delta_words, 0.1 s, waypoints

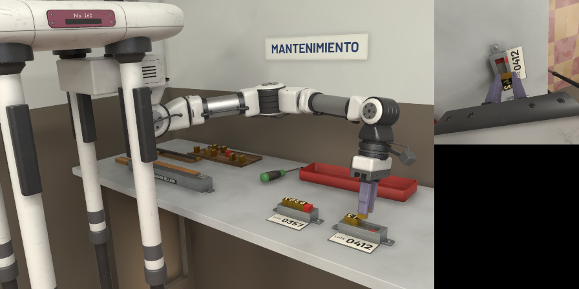R 324 402 885, -15 98 -14, -68 -20 -70, 21. Base. Camera 476, -1 25 97, 100 5 0

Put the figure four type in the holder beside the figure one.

R up 1 tipaway 0 close 21 B500501500
